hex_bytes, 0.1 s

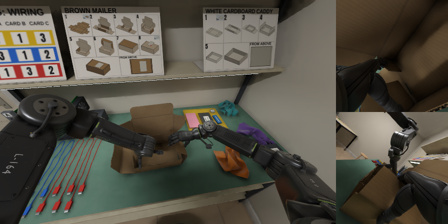R 47 542 351, -50 86 -5, -86 -51 -11, 78, tips 12 -10 103, 18 87 105, 3 76 106, -11 84 102, -24 90 84. L -159 569 299, -30 92 -25, 33 -14 -93, 81, tips 12 31 89, 20 -109 91, 3 -109 92, -11 -110 89, -25 -104 72. Base. Head -8 40. Camera 630, 0 65 76, 100 0 0

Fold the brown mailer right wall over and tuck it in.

8067DA8678B27FE803E218008008008008008008008008008007F380080080080080080080080080080000080080080080080380E800800800800800800800800800800800800800800
